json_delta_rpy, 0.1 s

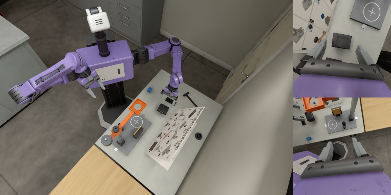R 308 -96 384, 39 25 -89, 53 -85 0, 60. L 387 333 127, 32 -35 -88, -74 -67 0, 94. Base. Camera 812 -30 1166, -43 20 -88, 34 94 5

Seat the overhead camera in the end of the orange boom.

{"left": {"position": {"x": -0.4, "y": 0.1, "z": -0.5}}}
